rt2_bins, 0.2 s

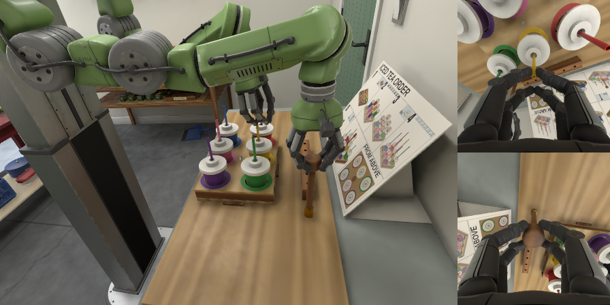R 629 -132 182, 1 0 -100, -99 -17 0, 16, tips 19 -16 146, 18 15 147, -18 18 146, -18 -18 146. L 503 37 200, 23 -12 -97, 47 88 0, 3, tips 18 9 147, 18 -10 147, -18 -5 147, -18 8 147. Base. Camera 579 -597 524, -23 80 -55, 97 20 -12

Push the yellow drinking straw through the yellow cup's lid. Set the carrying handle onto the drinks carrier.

0 128 128 128 128 128 128 253 128 128 128 128 128 128 128 128 128 128 128 128 129 128 127 128 128 128 255 128 128 128 128 128 128 128 128 128 128 128 128 128 128 128
